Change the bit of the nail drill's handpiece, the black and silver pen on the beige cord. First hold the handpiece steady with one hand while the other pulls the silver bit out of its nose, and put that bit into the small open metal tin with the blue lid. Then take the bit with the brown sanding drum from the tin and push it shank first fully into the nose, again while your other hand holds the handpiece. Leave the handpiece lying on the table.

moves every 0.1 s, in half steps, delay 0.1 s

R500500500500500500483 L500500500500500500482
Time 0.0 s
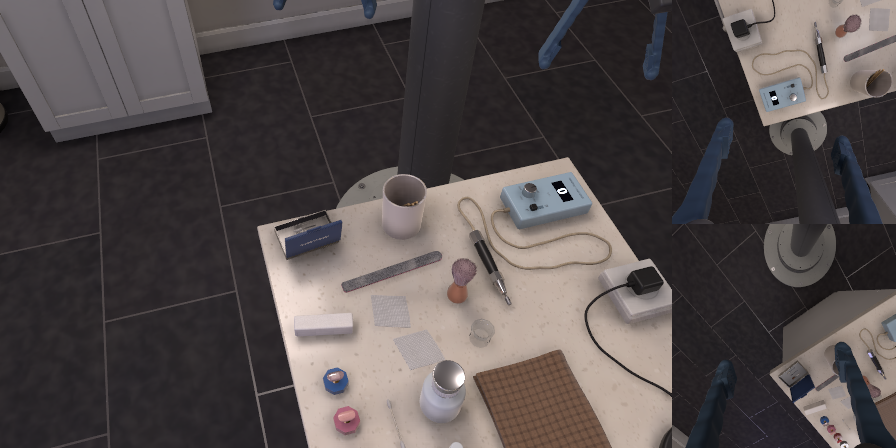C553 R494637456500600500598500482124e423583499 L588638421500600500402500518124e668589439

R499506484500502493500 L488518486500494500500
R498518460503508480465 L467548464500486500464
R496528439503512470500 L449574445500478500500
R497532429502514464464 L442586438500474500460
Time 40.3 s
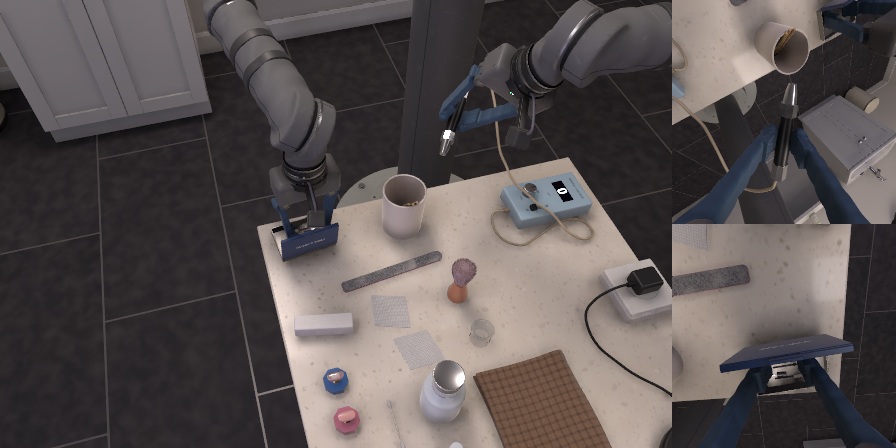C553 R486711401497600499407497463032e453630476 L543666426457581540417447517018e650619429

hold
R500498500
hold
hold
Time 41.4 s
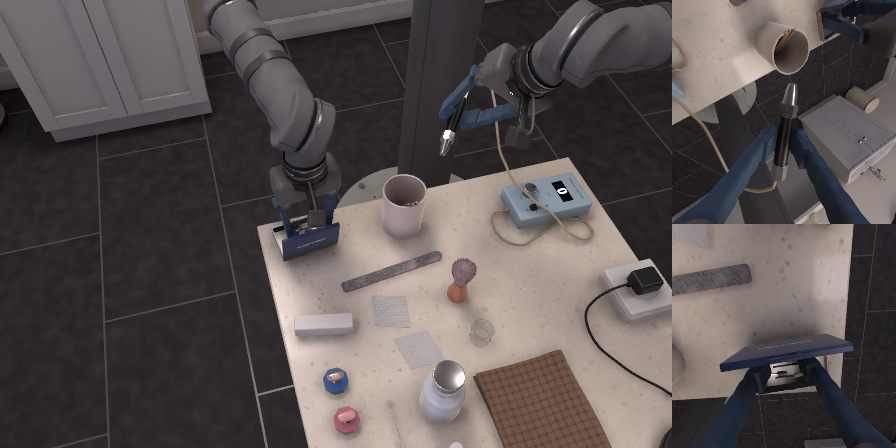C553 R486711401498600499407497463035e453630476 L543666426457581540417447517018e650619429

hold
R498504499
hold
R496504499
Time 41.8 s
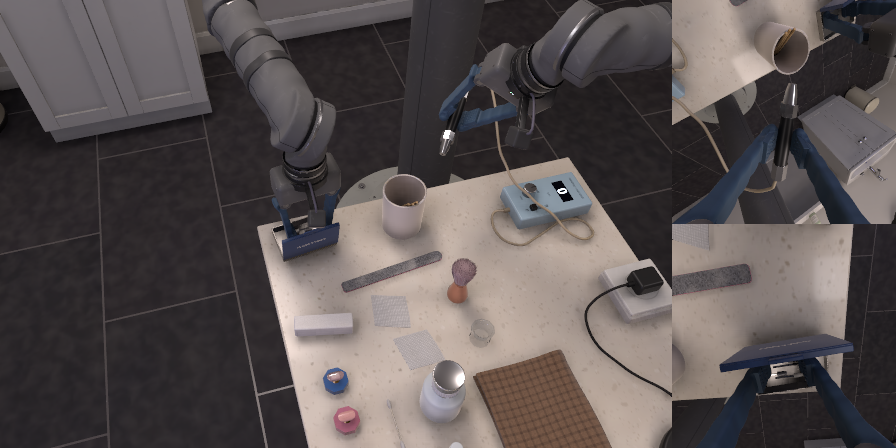C553 R486711401498600499407497463035e453630476 L543666426457581540417447517018e650619429

R496504499
R494504498
hold
R496504499
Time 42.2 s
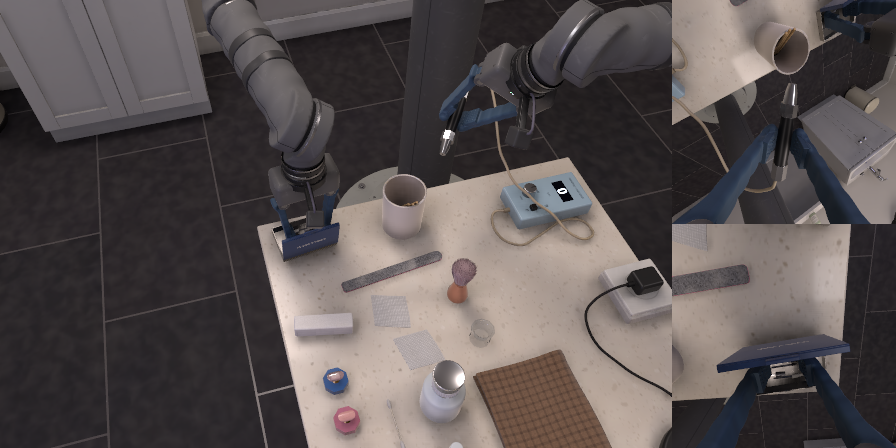C553 R485711401498600499407497463035e453630476 L543666426457581540417447517018e650619429

hold
R497504500
hold
hold
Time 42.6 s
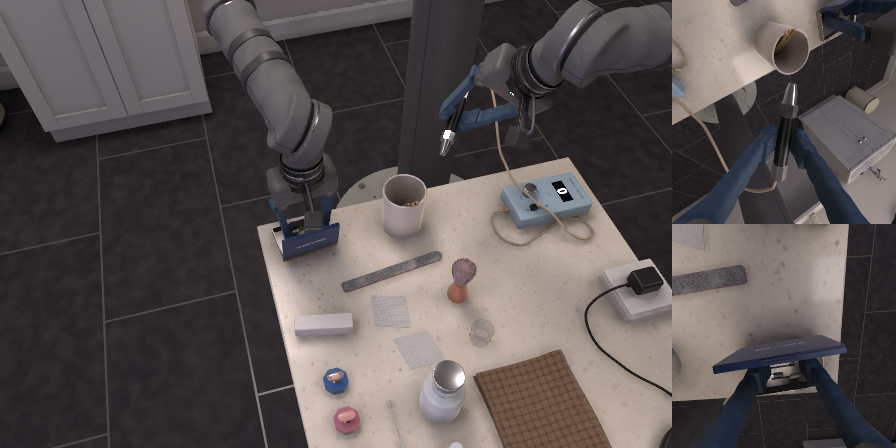C553 R485711401498600499407497463035e453630476 L543666426457581540417447517018e650619429

hold
hold
R499504502500500500497
R497504500
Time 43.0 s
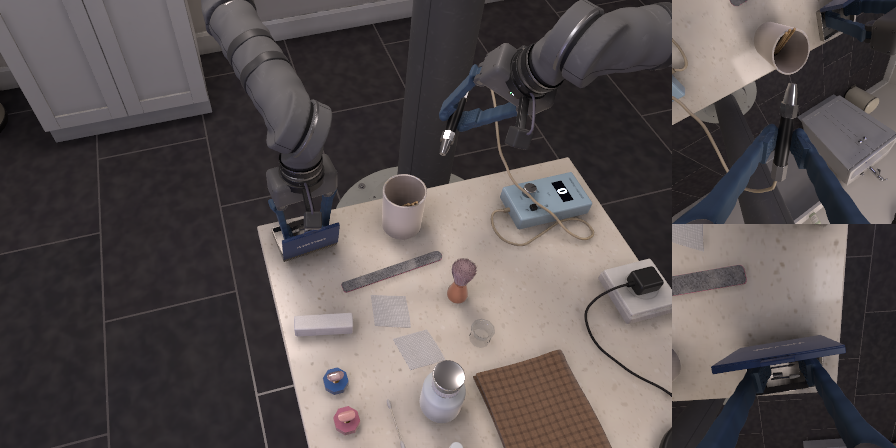C553 R484711401498600499407497463035e453630476 L543666426457581540417447517018e650619429

hold
hold
R500502500501500498500
R498502499
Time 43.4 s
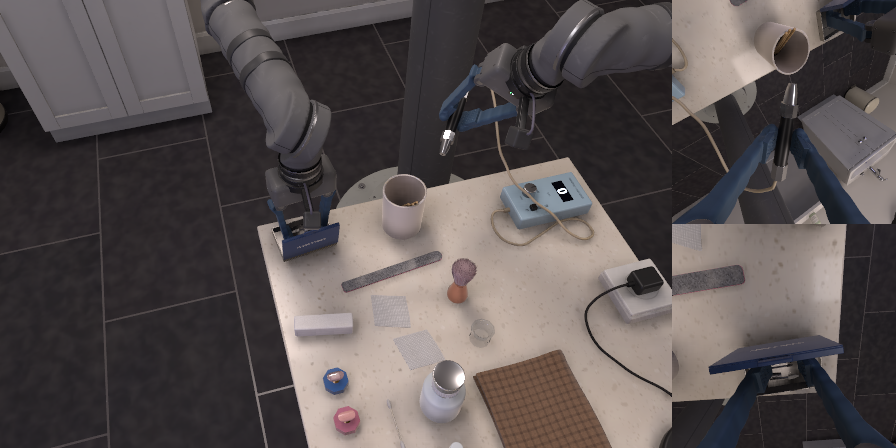C553 R484711400497600498407497463032e453630476 L543666426457581540417447517018e650619429

R498502499502500497500
hold
R499504502502500497500
R499504502
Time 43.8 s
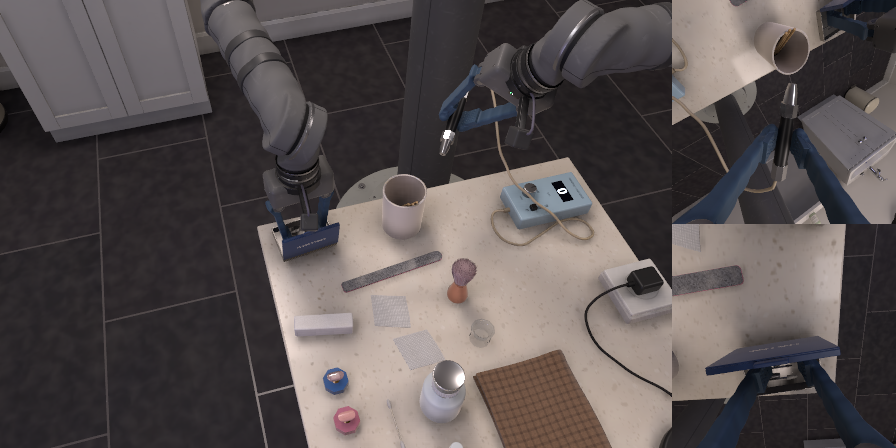C553 R484711400499600500407499463032e453630476 L543666426457581540417447517018e650619429

R497504500501500496500
R498504499501500496500
R498502499501500496500
R498502499502500497500
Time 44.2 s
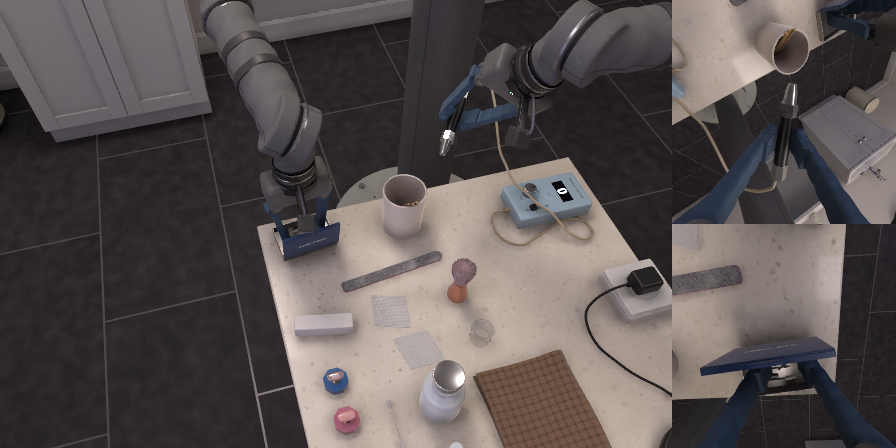C553 R483712400501600500407501462032e453630476 L543666426457581540417447517018e650619429

R497502500502500497500
hold
R497500500500500497500
R497500498
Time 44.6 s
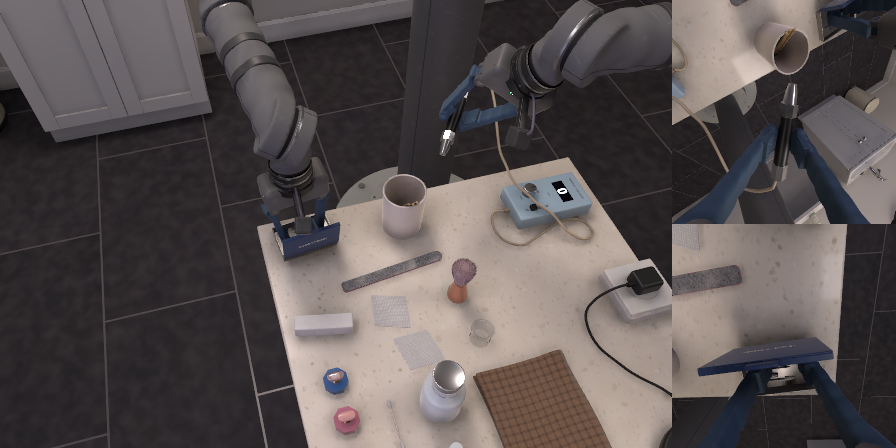C553 R483712400503600501407503462032e453630476 L543666426457581540417447517018e650619429

hold
hold
R500500500
hold
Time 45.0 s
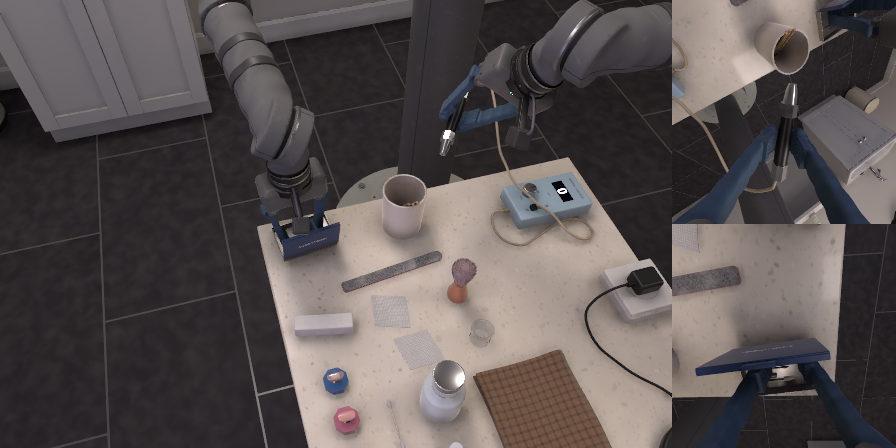C553 R483712400504600501407504462032e453630476 L543666426457581540417447517018e650619429

hold
hold
hold
R500500500500500500496
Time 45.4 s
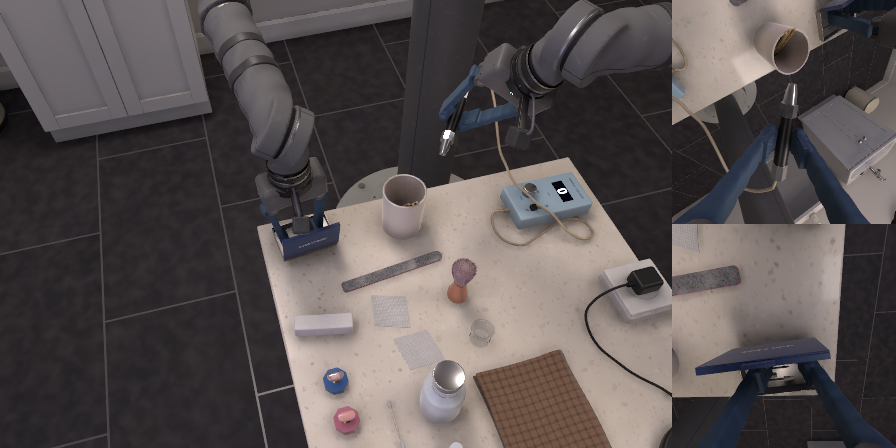C553 R483712400503600501407504462032e453630477 L543666426457581540417447517018e650619429

hold
R498502499
hold
R498502499500500500497
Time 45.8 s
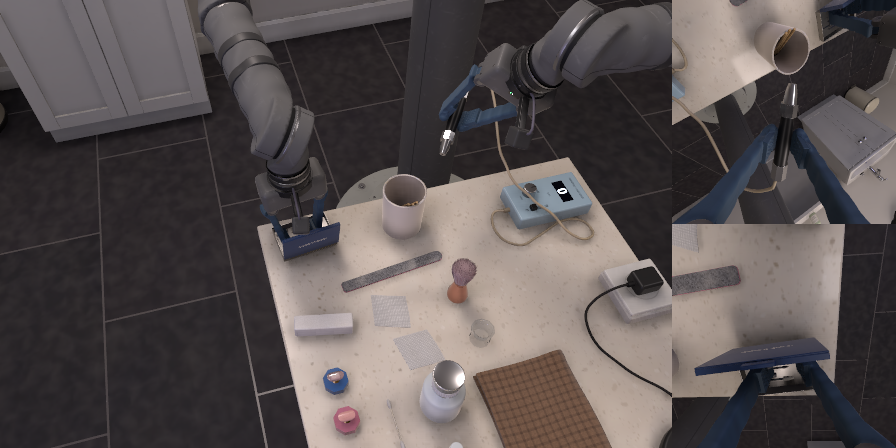C553 R483712400504600501407504462028e453630477 L543666426457581540417447517018e650619429

R496500499
R496500499500500500497
R496502499
R497502498500500500497
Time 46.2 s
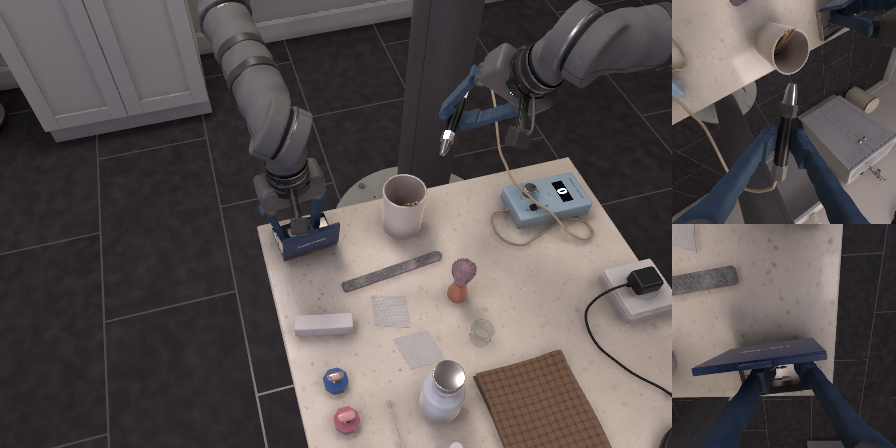C553 R482712400504600501407504462022e453630476 L543666426457581540417447517018e650619429

R497502498
R494500498500500500496
R494502498
R494502498500500500497
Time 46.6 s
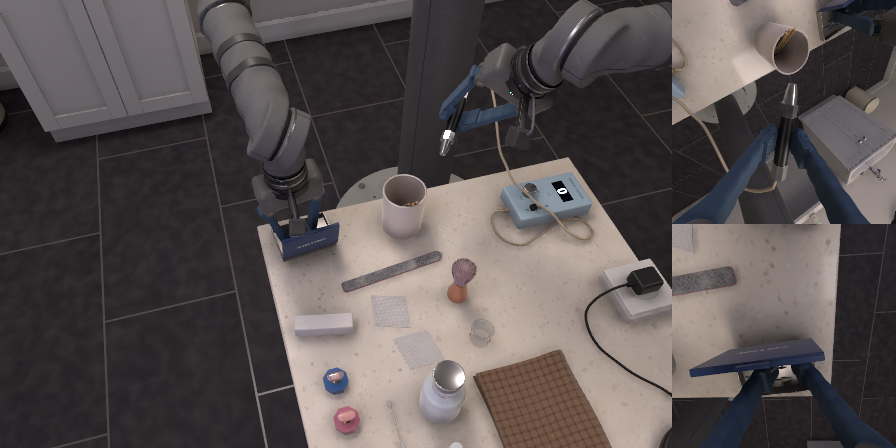C553 R481712399504600501407504462016e453630476 L543666426457581540417447517018e650619429

R494502498500500503500
R494502498499500504497
R494502498498500506500
R494502498498500506500
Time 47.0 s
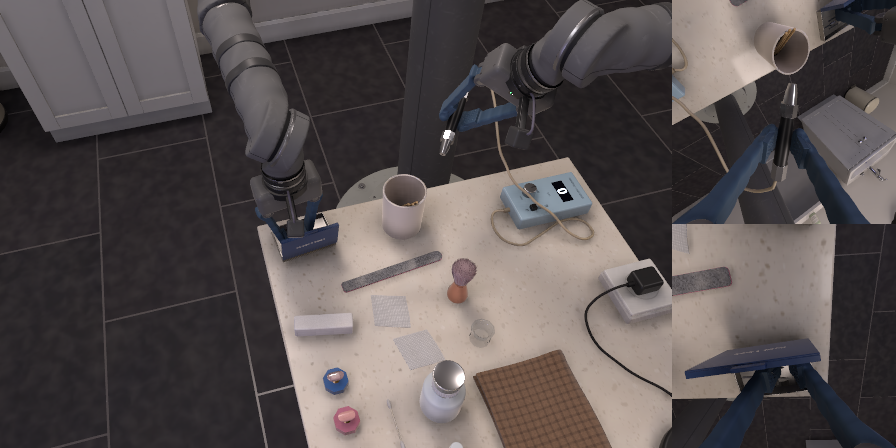C553 R481712399502600501407503462010e453630476 L543666426457581540417447517018e650619429

hold
hold
R498504499499500502500
hold
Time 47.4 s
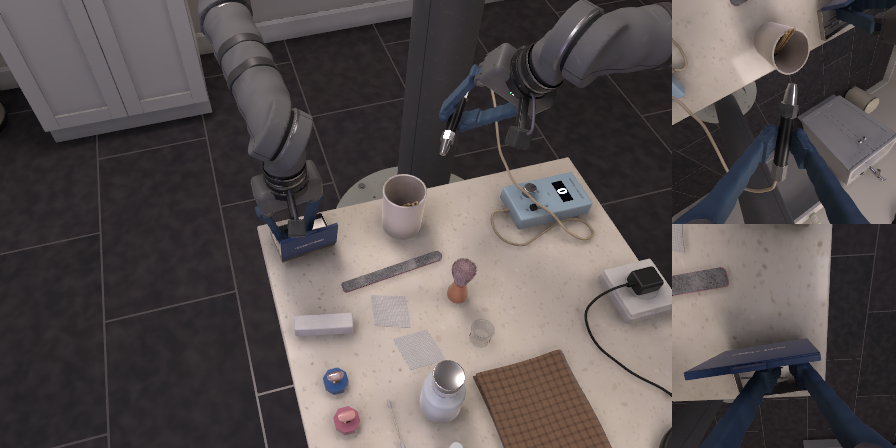C553 R480712399500600500407500462010e453630476 L543666426457581540417447517018e650619429

hold
R499504502500500500490
hold
hold
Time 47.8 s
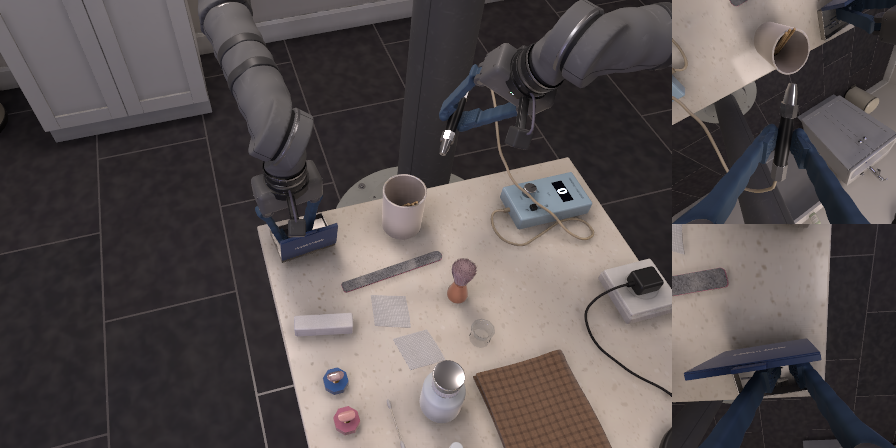C553 R480712399500600500407500462010e453630476 L543666426457581540417447517018e650619429

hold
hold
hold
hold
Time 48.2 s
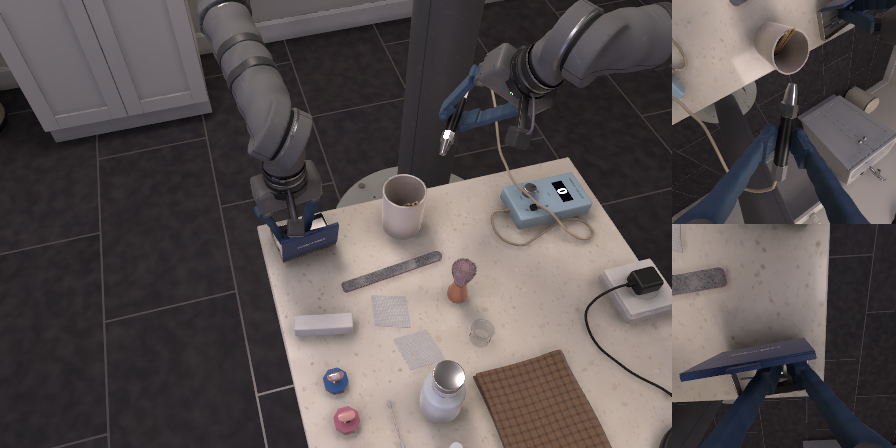C553 R479712399500600500407500463004e453630476 L543666426457581540417447517018e650619429

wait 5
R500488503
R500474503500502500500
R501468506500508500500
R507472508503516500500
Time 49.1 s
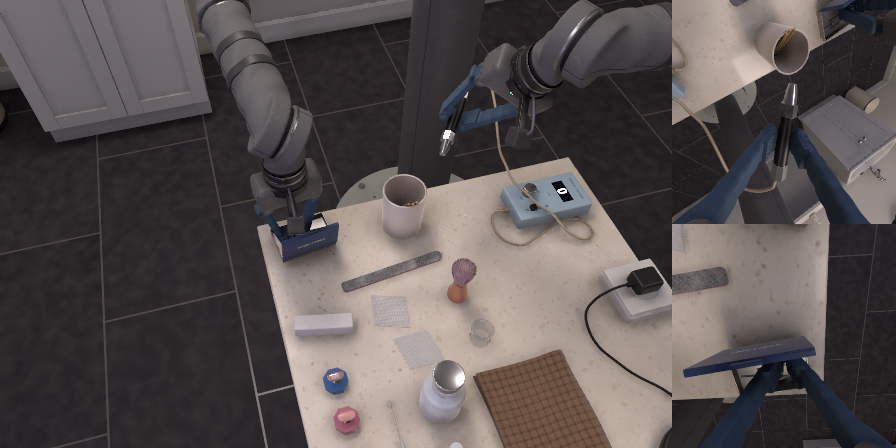C553 R479710399500600500407500463005e452629476 L543666426457581540417447517018e650619429

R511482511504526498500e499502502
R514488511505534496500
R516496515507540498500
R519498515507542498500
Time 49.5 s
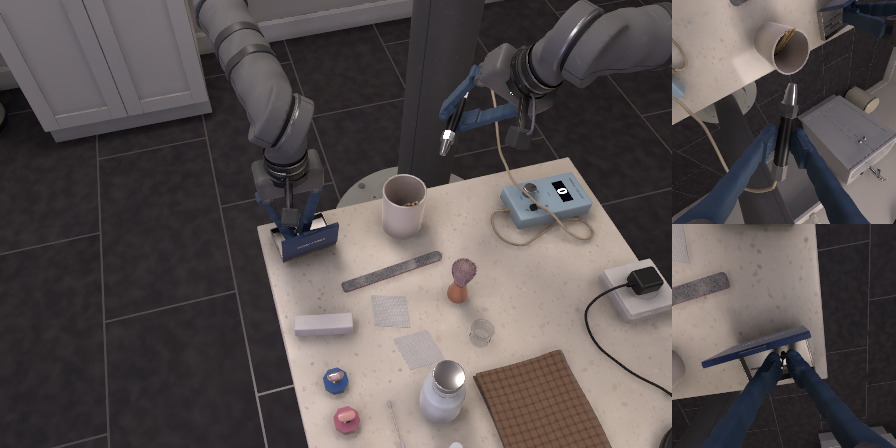C553 R481706401501600502403501476006e451628477 L543666426457581540417447517018e650619429

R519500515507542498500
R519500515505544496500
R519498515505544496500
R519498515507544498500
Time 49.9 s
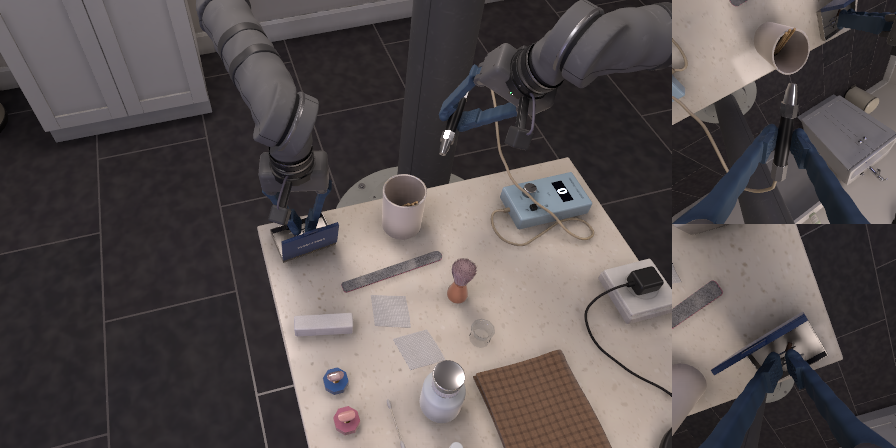C553 R484706403503600505400503503003e451630477 L543666426457581540417447517018e650619429

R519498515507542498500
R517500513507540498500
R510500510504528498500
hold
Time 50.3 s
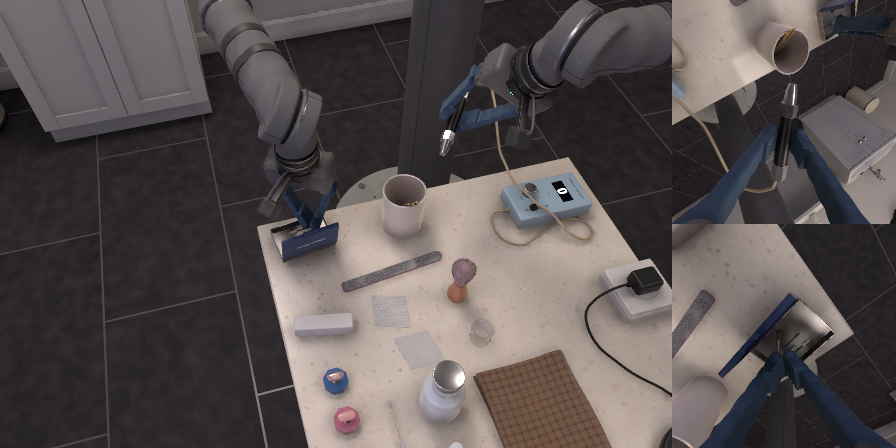C553 R488706406506600508404504529000e452631478 L543666426457581540417447517018e650619429

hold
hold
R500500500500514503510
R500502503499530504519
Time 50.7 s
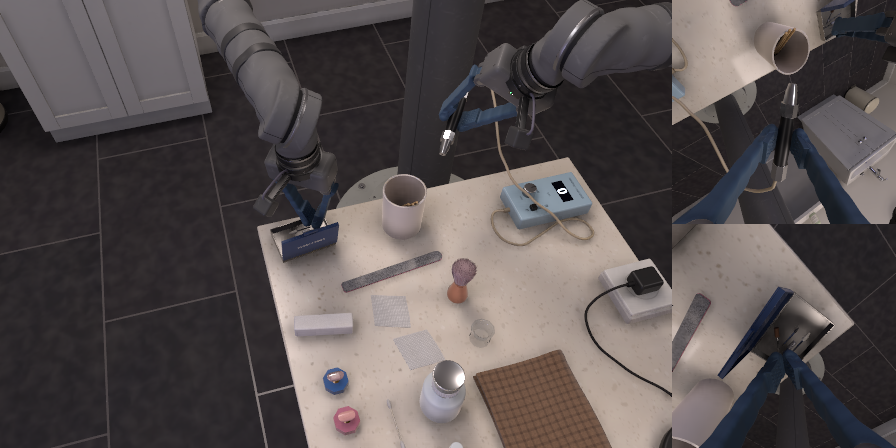C553 R488706407507599508407504535000e451632478 L543666426457581540417447517018e650619429

R500502503498540506500
R499502504498542506528
R499502504500544507500
R501502506500544507520e496496502
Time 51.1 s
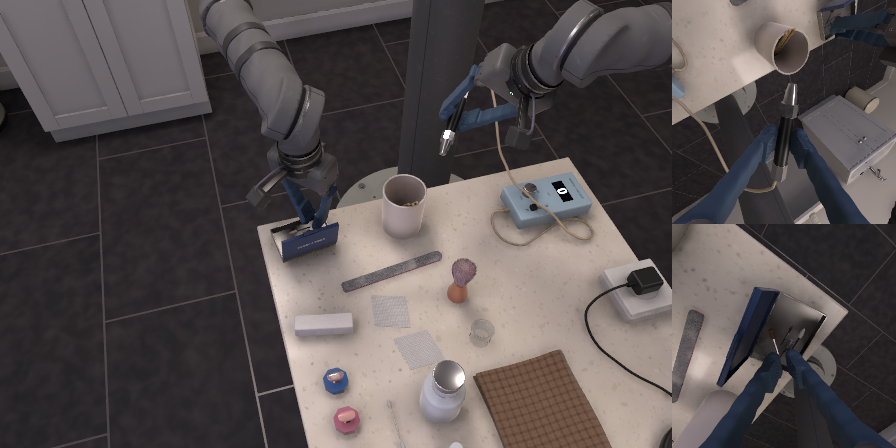C553 R488706407506600506416502554018e450634479 L543666426457581540417447517018e650619429

R500502503500542507500e496494499
R500500503500542507509e496490499
R500502503500542507500e496490499
R499500504500542507510e494488498
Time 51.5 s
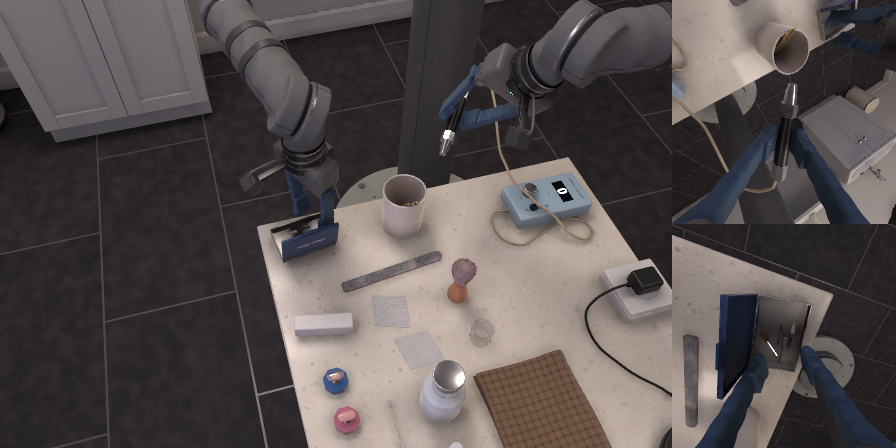C553 R488706408502600504433499575046e450633480 L543666426457581540417447517018e650619429

R499502504500542507500e496494499
R499500504498540506500
R500502503499528504500
hold
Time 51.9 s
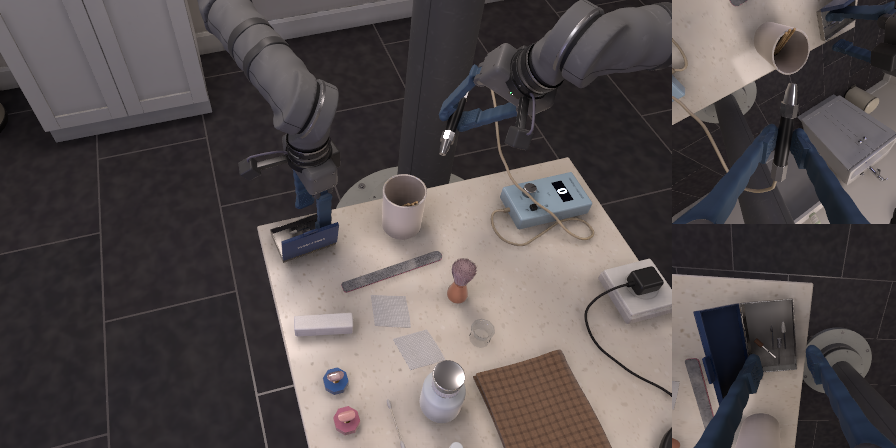C553 R488707408499600503455497589056e449632479 L543666426457581540417447517018e650619429

R500500500
hold
hold
R502506501
R503514500
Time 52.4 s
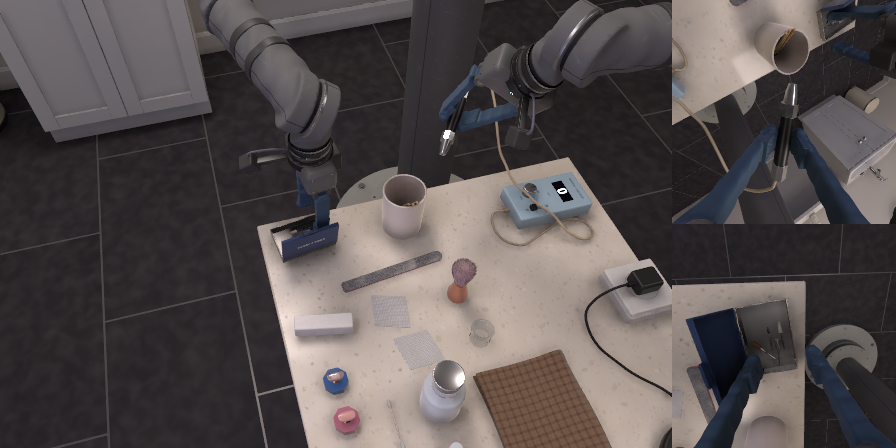C553 R488707409498600503461496592056e449632479 L543666426457581540417447517018e650619429

R503518500
R502518501
R500516500
R500516500
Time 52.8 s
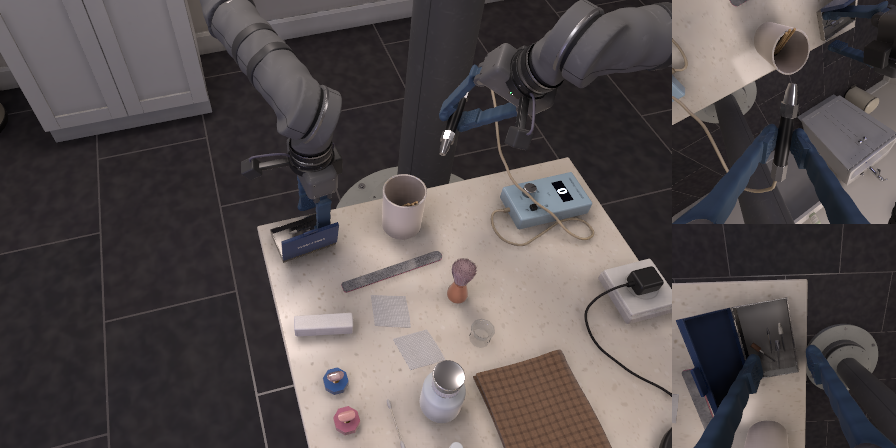C553 R488710409498600503461496592056e450633480 L543666426457581540417447517018e650619429

hold
hold
R497500500
R494500498
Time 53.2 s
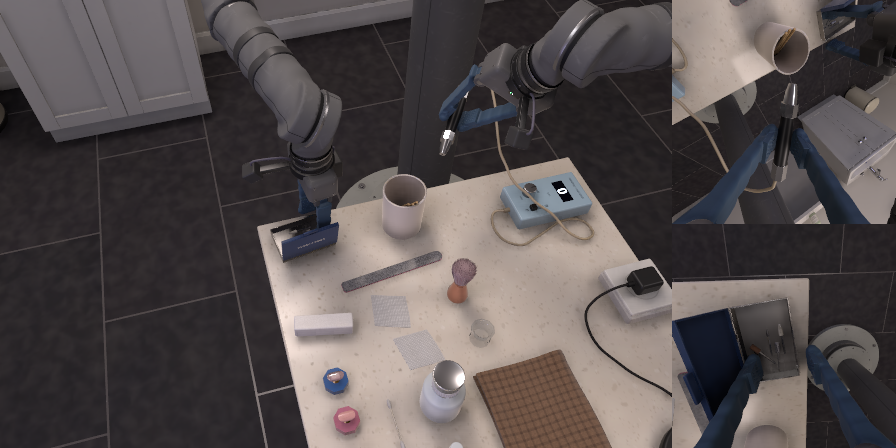C553 R488711409498600503461496592056e451635480 L543666426457581540417447517018e650619429

R492500497
R492500497
R494500498
R494500498
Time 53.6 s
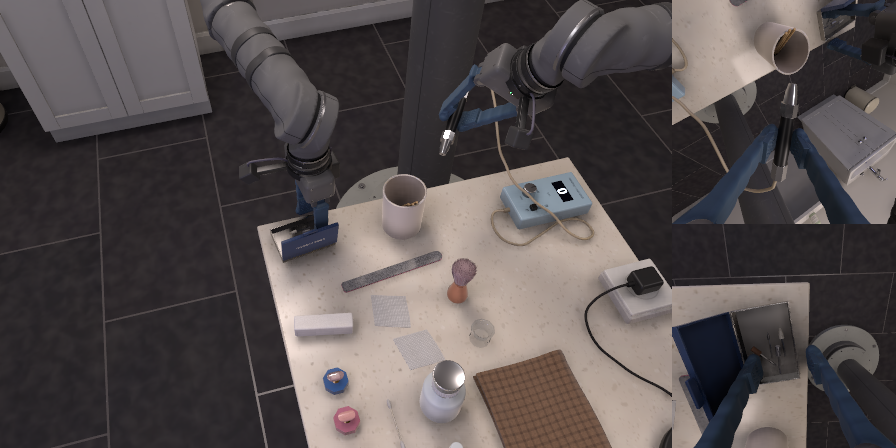C553 R487711408498600503461496592056e450634480 L543666426457581540417447517018e650619429

R494500498
R492500497
R492500497
R492500497
